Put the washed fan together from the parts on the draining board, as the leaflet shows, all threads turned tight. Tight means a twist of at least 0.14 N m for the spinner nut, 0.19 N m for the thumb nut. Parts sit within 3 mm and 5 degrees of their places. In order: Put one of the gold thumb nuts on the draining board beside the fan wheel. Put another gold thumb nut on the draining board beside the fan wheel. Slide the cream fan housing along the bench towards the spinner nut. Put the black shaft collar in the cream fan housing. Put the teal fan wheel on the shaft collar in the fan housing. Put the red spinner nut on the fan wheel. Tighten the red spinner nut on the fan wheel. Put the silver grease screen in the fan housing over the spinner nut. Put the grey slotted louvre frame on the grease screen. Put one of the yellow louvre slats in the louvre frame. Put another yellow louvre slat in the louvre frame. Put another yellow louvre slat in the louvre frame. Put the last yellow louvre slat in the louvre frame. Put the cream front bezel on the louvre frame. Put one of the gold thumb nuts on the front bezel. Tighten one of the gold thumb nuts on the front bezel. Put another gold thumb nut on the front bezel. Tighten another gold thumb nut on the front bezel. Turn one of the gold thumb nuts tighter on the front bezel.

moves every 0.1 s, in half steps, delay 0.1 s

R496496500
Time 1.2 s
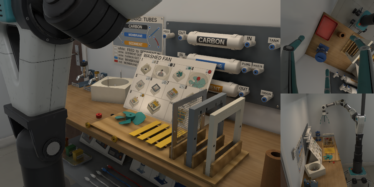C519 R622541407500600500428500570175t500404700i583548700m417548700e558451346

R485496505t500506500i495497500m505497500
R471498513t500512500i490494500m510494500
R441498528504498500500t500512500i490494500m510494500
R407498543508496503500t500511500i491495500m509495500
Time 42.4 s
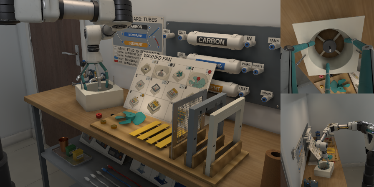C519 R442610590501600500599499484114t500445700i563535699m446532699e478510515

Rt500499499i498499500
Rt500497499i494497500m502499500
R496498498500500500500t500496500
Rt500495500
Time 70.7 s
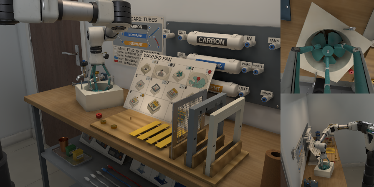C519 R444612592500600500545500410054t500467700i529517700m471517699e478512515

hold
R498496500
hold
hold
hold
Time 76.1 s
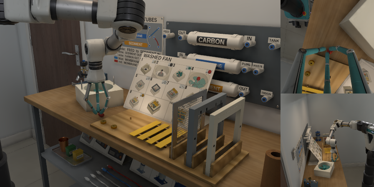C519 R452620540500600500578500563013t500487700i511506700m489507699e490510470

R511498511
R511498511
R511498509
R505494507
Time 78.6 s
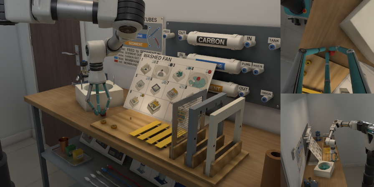C519 R452622542500600500574500568013t500487700i511506700m489507699e490510472

R509490509
R509492511
R509492511500502500500t500497500i502502500m498501500
R509492511500510500500t500492500i507504500m493504500
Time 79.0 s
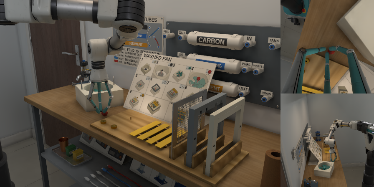C519 R454621543500600500574500568013t500487700i511506700m489507699e490509472

R509492511500520500500t500489500i510506500m490506500
R509492511500530500500
R511492511500540500500
R511492511500546500500
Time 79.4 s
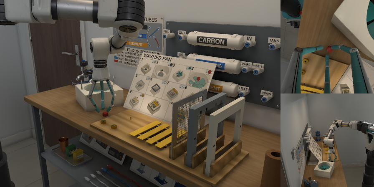C519 R456620545500600500581500558036t500476700i521512700m479512699e490509472

R511492511500548500500
R509494509500544500500
R507494509500538500500
R503494506500526498500
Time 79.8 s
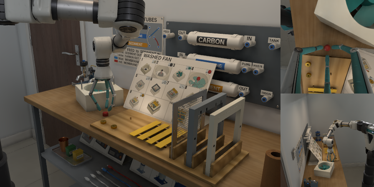C519 R459619547500600500594500535037t500475700i522512700m479513699e490509473

hold
hold
R498498500500500500500
hold
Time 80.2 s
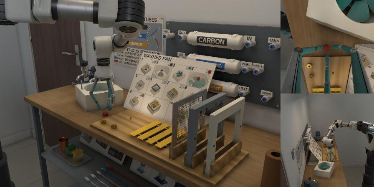C519 R459618548500600500596500527037t500475700i522512700m479513699e490510473

hold
hold
R494502497
R492510495
R493518493
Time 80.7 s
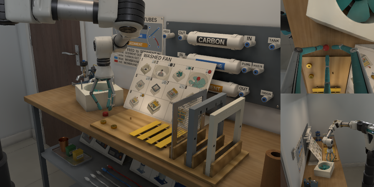C519 R459619548500600500596500527037t500475700i522512700m479513699e490510473

R493524493
R492524495
R494522497e500504504
R496518498e500502504
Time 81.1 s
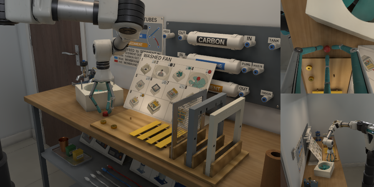C519 R458623547500600500596500527037t500475700i522512700m479513699e490511474

R498512500502500500500
hold
hold
hold
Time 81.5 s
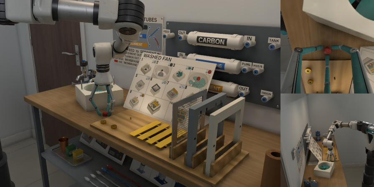C519 R458625547500600500596500527037t500475700i522512700m479513699e490511475

Rt500503500i497498500m502499500
Rt500505500i495497500m504498500
Rt500505500i495497500m504498500
Rt500505500i495497500m504498500
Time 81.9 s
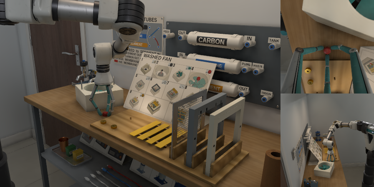C519 R458625547500600500596500527029t500479700i518510700m481511699e490511475

Rt500505500i495497500m504497500
Rt500505500i495497500
Rt500503499i496498498m503498499
Rt500507497i491495496m508495497
Rt500508497i489493495m511493496
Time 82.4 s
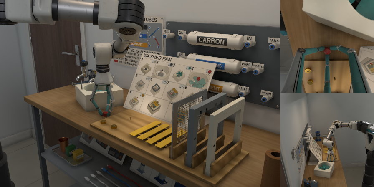C519 R458625547500600500596500527023t500483700i515509700m483510700e490511475

hold
Ri490494496m511494496
hold
hold
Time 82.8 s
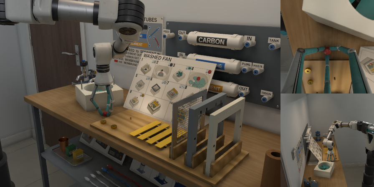C519 R458625547500600500596500527022t500484699i514508699m484510699e490511475

R496490500
R496480500
R496464502500498500500
R495448506500494500500
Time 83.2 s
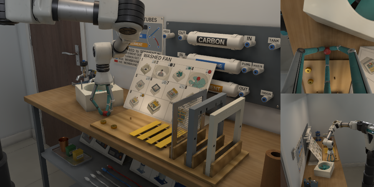C519 R458624547500600500596500527022t500484699i514508699m484510699e490511474

R490434515500484500500
R485424527500474500500
R482420538498464500500
R481420546498456500500
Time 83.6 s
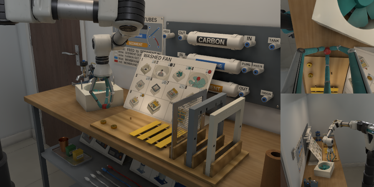C519 R457615550500600501594500534021t500484699i514508699m484510699e490508474

R481426552498454500500e498476538
R481430554500452500500i489495497e496472544
R478440556500452500500e493478550
R478446558500452498500e493480550
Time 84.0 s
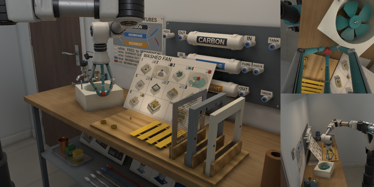C519 R455602558500600500582500557021t500484699i514508699m484510699e489504481

R476456560500452498500
R476462560500452498500
R476468560500452498500
R474472560500452498500
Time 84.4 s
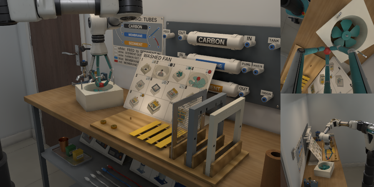C519 R452596567500600500565500576022t500484699i514508700m484510699e488501490

R474476560500452500500
R474478558502454500500
R476478558502454500500
R478478556502454500500
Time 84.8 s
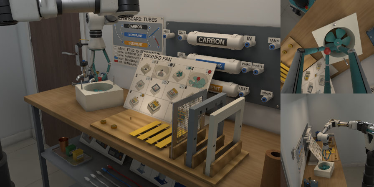C519 R448591578501600500539500592022t500484699i514508700m484510699e485500500

R481482554500454498500
R483494549500458498500
R486516537500468500500
R490538525500478500500
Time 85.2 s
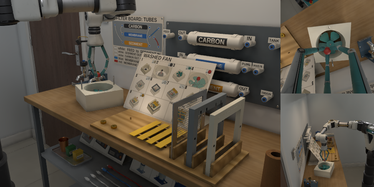C519 R445588588501600500513500599022t500484699i514508700m484510699e481499509

R495558514e492526515
R495570506e495526510
R498568500
R496556498
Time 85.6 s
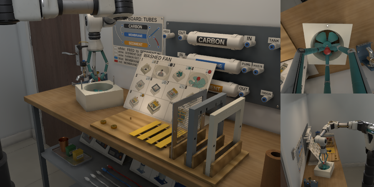C519 R444597591501600500504500600022t500484699i514508700m484510699e480503513

R496538498502500500500
R496522498
hold
R498502500
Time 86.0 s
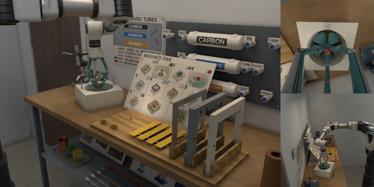C519 R444605591500600501503499600022t500484699i514508700m484510699e479506513

hold
hold
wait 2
R498500498
hold
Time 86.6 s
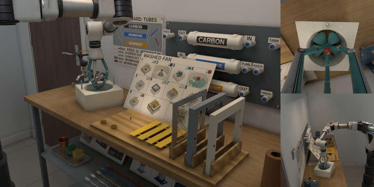C519 R444606591500600501503499600022t500484699i514508700m484510699e479507513

R500502496
R500502498
R498502498
hold
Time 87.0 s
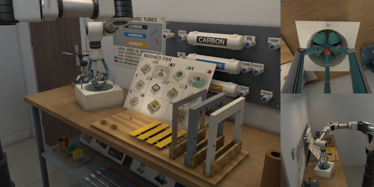C519 R444606591500600501504499600022t500484699i514508700m484510699e479507513

hold
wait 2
R498500500
R498502500i489496496m511494496
R498504500
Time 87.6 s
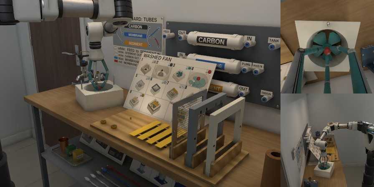C519 R444607591500600501503499600022t500484699i514508700m484510699e479507513

R496504500
R496506500
hold
R498504500
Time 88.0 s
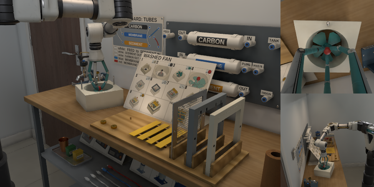C519 R444608591500600501503499600022t500484699i514509699m484510699e479508514

hold
hold
R498500500500512500500t500508497i488494496m514493495
R498500500500528500500t500509497i487494495m515492494
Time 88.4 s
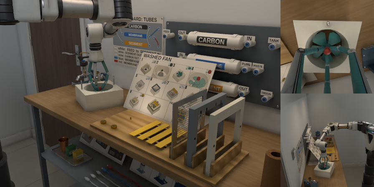C519 R444608591500600501504499600021t500484699i514508699m484510699e479508514

R498498500500566500500t500510497i486494495
R498498500500602498500
R498498500500626498500
R498498500500636498500e498502504
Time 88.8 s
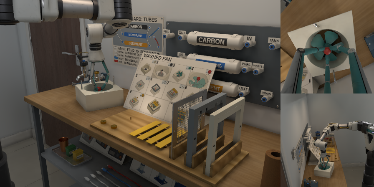C519 R444608591501600500543499590021t500484699i514508699m485510699e479509514

R498498500500640500500
R500498500500640500500
R500498500500640500500e500500500
R500498500500640498500
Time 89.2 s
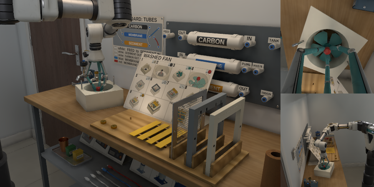C519 R444608592501600499595499532021t500484699i514508699m485510699e478509514

R500498498500642498500
R500498498500642498500
R500498498500642500500
R500498496500640500500
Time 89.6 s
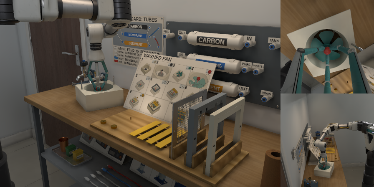C519 R445609592501600499588499453021t500484699i514507699m485510699e478509515

R500498496500640500500i485496495m514491494e502498496
R498498496500640498500
R498498496500642498500
R498498496500642498500
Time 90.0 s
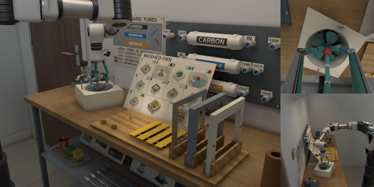C519 R445609592500600499526499404021t500483699i514508699m484509699e478509514

R498498496500642500500
R496498496500640500500
R496498496500640500500
R496498496500640500500e503500494
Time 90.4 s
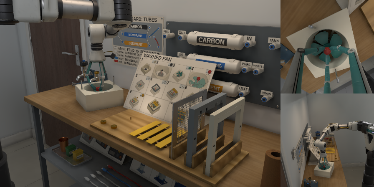C519 R445609591499600499447499415021t500484699i514508699m484509699e479510513

R494496495500640500500
R494496497500642500500
R494498497500642500500
R494496497500642500500
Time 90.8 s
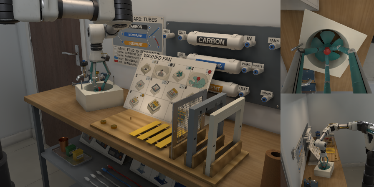C519 R445609591499600500402499480021t500484699i514508699m484509699e479510513

R494496497500640500500e502500496
R494496499500632500500
R496496500500596500500
Rt500507498i489496497m513492496
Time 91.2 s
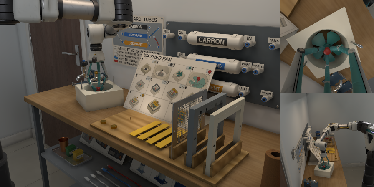C519 R445609591500600501417499555021t500484699i513508699m484510699e479510512

Rt500505499i491497498m510494497
hold
Rm512492495
hold
Rt500503499i495498499m506496498
Rt500501500i499500500m500500501
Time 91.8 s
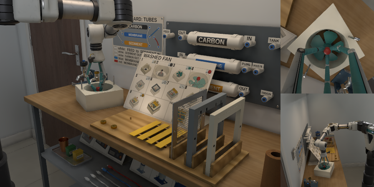C519 R444608591499600501425499567024t500483700i515509700m483510700e479510513

Rt500499500i501501500m499501500
Rt500498500i501501500m499501500
Rt500498500i502501500m498501500
Rt500497500i502502500m498501500
Rt500493500i507504500m494503500
Rt500493500m495502500
Rm497501500
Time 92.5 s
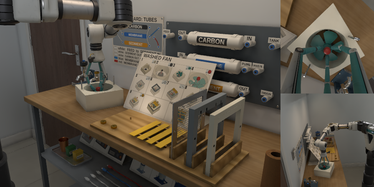C519 R444608591500600501425499567036t500476700i520512700m478513699e479510513

hold
R496498500500498500500
R498500500498492498500
R498500502498466498500
R498500502498424498500
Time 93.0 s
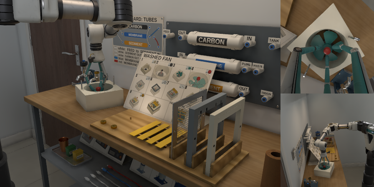C519 R444609591500600501424499566041t500473700i523514700m477513699e479510513

R498498500500388500500
R498498498500368500500e500498500
R498496498500360500500
R496496500500358500500
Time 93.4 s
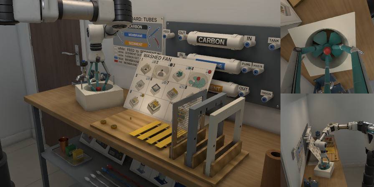C519 R445609591500600500402500518041t500473700i523514700m477513699e479510513

R496498500500358500500
R496498498500358500500
R498498498500358500500e502496496
R498496498500358500500
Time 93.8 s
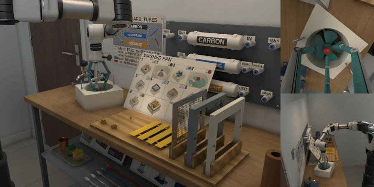C519 R444609591500600500420500440041t500473700i523514700m477513699e479510514

R498496500500358500500
R496498500500358500500
R496498500500358500500
R496498498500358500500e500498500
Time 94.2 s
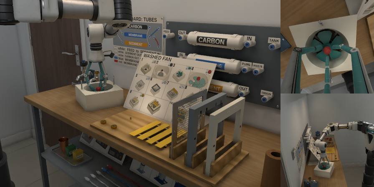C519 R445609591500600500490500401041t500473700i523514700m477513699e479509514

R498498498500358500500
R498498498500358500500
R498498498500358500500
R498498500500358500500
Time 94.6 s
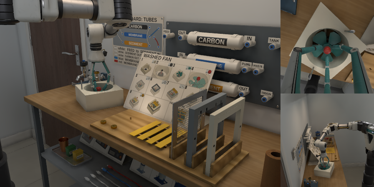C519 R445609591500600500566499425041t500473700i523514700m477513699e479509514

R496498500500358500500
R496498500500358500500e500500500
R496496498500358500500
R498496498500358500500
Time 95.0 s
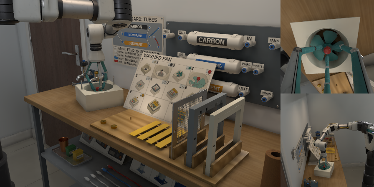C519 R445609591500600500600500497041t500473700i523514700m477513699e479509514

R498498498500358500500
R498498500500358500500e500500500
R498498500500358500500
R496496500500358500500
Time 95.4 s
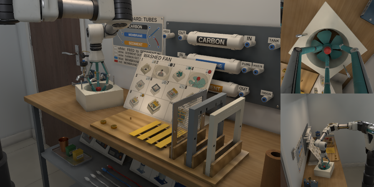C519 R445609591500600500570500572041t500473700i523514700m477513699e479509514

R496498498498382500500
R496498498498426500500
R498498500
R498498500500490500500
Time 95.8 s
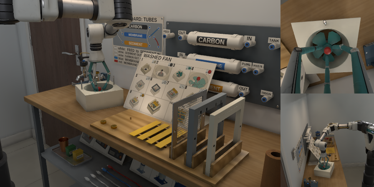C519 R445609591500600500508500600041t500473700i523514700m477513699e479509514

hold
hold
Rt500503500i496498499m502499500
Rt500505500i495497499m504498500
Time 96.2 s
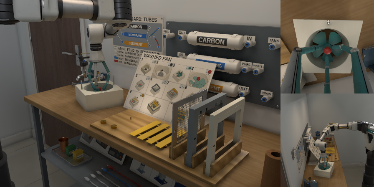C519 R445609591500600500503500600041t500473700i523514700m477513699e479509514

Rt500505500i495497500m504498500
Rt500505500i496497500m504498500
Rt500505500i496497500m504498500
Rt500505500i499499500m504498500
